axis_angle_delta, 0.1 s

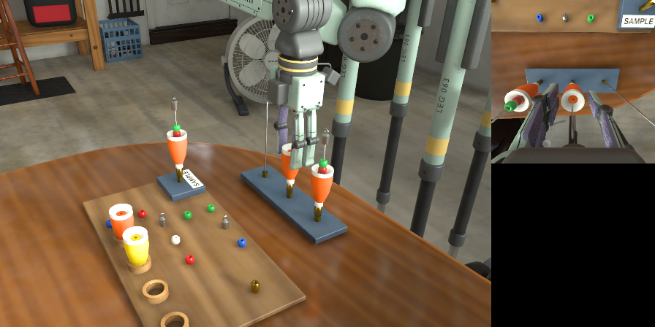R 505 94 873, 1 0 -100, -10 -99 0, 52. Base. Camera 1004 630 1258, -52 -70 -49, -80 59 1

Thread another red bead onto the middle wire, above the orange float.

position: 0.9 -0.1 0.4
base: 0.0 0.0 0.0
